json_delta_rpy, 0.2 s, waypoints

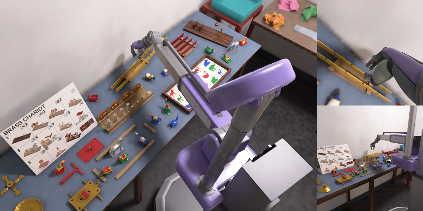R 869 -20 143, 0 0 -100, 91 42 0, 17, tips 15 31 122, 24 64 122, 6 64 123, -9 31 78, -18 32 70. Base. Camera -230 609 1405, 46 -35 -82, -54 -84 5

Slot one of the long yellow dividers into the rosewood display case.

{"arm": {"position": {"x": -1.9, "y": -0.7, "z": -13.3}, "rotation": {"roll": 0.0, "pitch": 0.1, "yaw": -0.5}, "grip": 0.18, "thumb": {"thumb_x": 0.4, "thumb_y": -0.5, "thumb_z": -0.1}, "index": {"index_x": 0.7, "index_y": -0.4, "index_z": 0.5}, "middle": {"middle_x": 0.0, "middle_y": -0.5, "middle_z": -0.1}, "ring": {"ring_x": -0.1, "ring_y": -0.1, "ring_z": -0.6}, "little": {"little_x": 0.5, "little_y": 0.0, "little_z": -0.1}}, "base": {"forward": 0.0, "left": 0.1, "turn_left": 0.0}}
